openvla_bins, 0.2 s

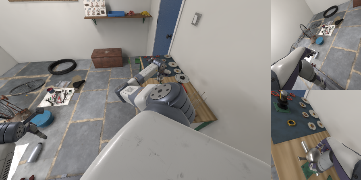R 236 -113 844, -1 67 75, 77 -47 43, 34, tips 15 14 124, 15 81 126, 6 44 66, -10 40 59, -21 40 53. L -526 226 490, 0 66 75, 88 36 -32, 96, tips 15 12 123, 21 -106 124, 4 -106 125, -13 -107 122, -28 -104 102. Base. Head -61 49. Camera 662, 0 -66 -75

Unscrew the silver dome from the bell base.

128 128 128 129 87 80 50 128 125 128 128 131 128 128 128 127 128 128 128 128 129 127 128 128 128 128 128 128 255 128 128 128 128 128 128 128 128 128 128 128 128 128 128 128 128 128 128 128 128
